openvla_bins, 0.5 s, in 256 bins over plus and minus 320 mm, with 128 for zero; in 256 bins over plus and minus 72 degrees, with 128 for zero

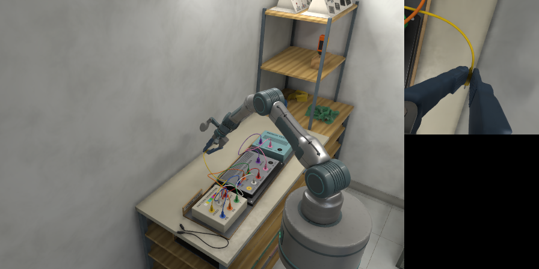R 23 92 1963, -53 66 53, -71 -69 15, 8. Base. Camera 1325, -2 -83 -55

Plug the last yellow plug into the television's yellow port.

153 115 94 106 131 169 18 128 128 128
